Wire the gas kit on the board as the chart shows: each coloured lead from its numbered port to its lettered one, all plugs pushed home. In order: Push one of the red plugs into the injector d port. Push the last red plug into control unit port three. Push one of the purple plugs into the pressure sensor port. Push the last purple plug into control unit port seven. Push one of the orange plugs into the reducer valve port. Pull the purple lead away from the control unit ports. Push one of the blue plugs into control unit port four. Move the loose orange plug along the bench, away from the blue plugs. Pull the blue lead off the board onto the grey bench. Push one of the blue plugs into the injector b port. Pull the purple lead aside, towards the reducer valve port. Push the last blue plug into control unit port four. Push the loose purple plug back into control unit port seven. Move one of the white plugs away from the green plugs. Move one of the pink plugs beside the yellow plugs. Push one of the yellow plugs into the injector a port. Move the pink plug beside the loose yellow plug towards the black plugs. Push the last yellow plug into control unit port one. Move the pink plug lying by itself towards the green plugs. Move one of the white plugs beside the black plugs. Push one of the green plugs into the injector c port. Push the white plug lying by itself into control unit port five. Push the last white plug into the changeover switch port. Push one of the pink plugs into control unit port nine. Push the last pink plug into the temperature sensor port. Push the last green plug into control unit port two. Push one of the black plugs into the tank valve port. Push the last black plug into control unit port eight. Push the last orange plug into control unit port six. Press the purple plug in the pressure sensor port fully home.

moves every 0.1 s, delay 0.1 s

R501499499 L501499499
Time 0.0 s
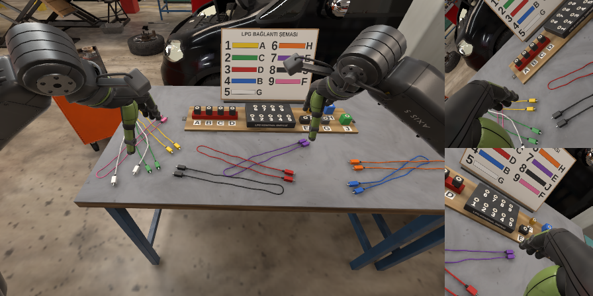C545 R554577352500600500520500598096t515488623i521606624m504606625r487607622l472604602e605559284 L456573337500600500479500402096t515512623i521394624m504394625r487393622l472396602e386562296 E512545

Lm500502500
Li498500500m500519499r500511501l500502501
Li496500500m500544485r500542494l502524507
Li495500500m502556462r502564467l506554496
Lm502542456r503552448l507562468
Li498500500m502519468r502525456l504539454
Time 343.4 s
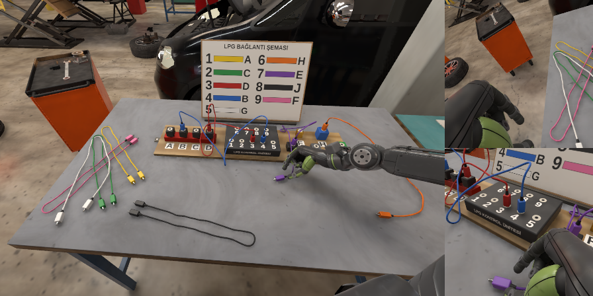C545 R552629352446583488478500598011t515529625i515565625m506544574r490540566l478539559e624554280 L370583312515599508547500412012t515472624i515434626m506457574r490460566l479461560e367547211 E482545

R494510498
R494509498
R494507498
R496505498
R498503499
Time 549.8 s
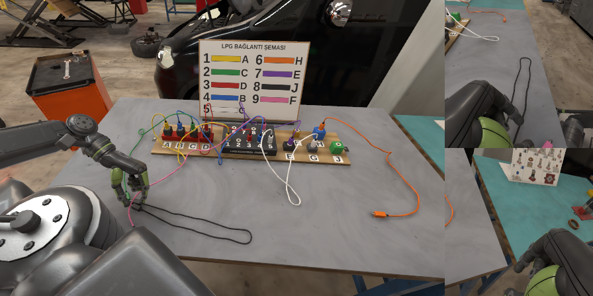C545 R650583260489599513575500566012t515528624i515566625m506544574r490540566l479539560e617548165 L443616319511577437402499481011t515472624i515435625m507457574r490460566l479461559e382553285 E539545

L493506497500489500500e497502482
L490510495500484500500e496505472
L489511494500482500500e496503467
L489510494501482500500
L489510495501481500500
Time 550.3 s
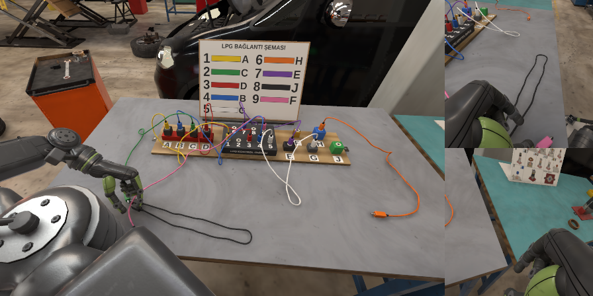C545 R650583260489599513575500566012t515528624i515566625m506544574r490540566l479539560e617548165 L439620317526577442409499458011t515472624i515435625m507457574r490460566l479461559e381554275 E539545

L490511495500481500500
L490511495500482500500
L492508496500486500500
hold
hold
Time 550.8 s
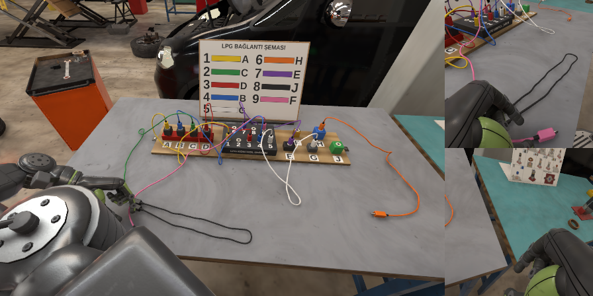C545 R650583260489599513575500566012t515528624i515566625m506544574r490540566l479539560e617548166 L434625315543577453426500433011t515472624i515435625m507457574r490460566l479461559e381555259 E539545

hold
L500500501
hold
L503502498
L507504494
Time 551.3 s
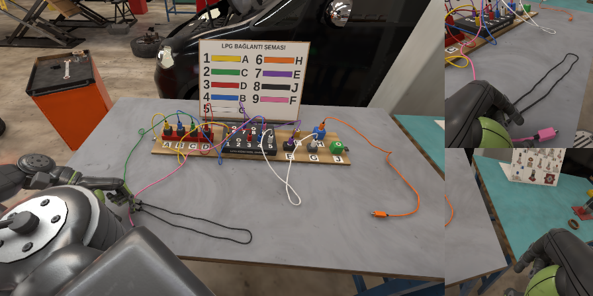C545 R650583260489599513575500566012t515528624i515566625m506544574r490540566l479539560e617548165 L434625315542577452426500433011t515472624i515435625m507457574r490460566l479461559e381555259 E539545

L510506491
L511507490501501500500
L509508491
L507508493
L506508495
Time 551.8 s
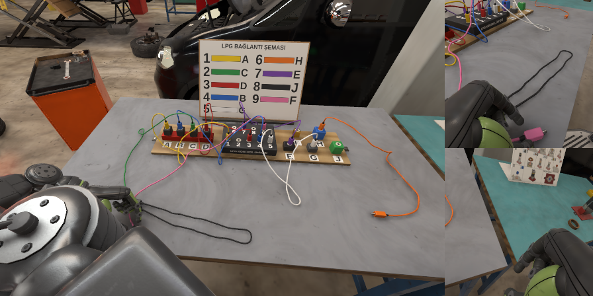C545 R650583260489599513575500566012t515528624i515566625m506544574r490540566l479539560e617548165 L439629310542577453425500434011t515472624i515435625m507457574r490460566l479461559e382556257 E539545

L505508495e500499503
L504507496e499495506
L503504498e499494507
L502502499e499495503
Le500498502
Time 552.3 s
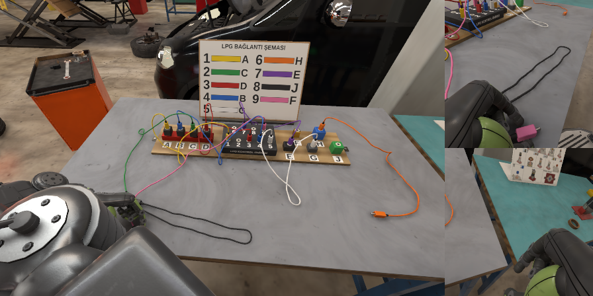C545 R650584260489599513575500566012t515528624i515566625m506544574r490540566l479539560e617548165 L441633308542577453425500434011t515472624i515435625m507457574r490460566l479461559e381556258 E539545

hold
hold
Lt500495500i501505500
hold
Li501505500
